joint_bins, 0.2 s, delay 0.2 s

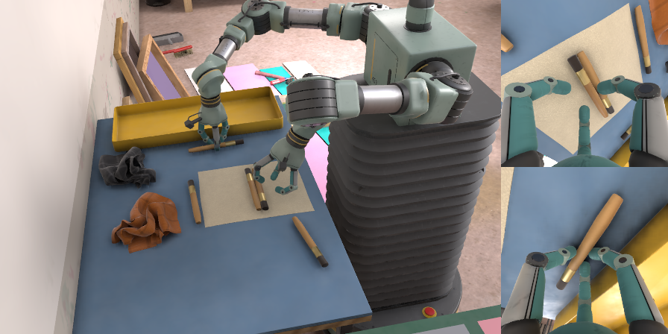R joints 93 29 -111 83 -109 84 -65, 562 -183 15, 0 -1 -100, 5 -100 1, 21, tips 0 -23 147, 14 8 147, -14 9 147. L joints 109 19 -131 135 -153 80 108, 440 99 51, 48 0 -88, 88 5 48, 43, tips 0 29 133, 26 -15 133, -25 -15 133. Torso joints 310. Base. Camera 619 1151 961, -10 -78 -62, -98 16 -5

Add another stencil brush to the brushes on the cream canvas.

128 128 128 128 128 128 128 1 128 128 128 125 126 128 130 127 128 129 152 131 128 150 123 101 76 128 128 128 128 128 128 128 128 128 128 128 128 128
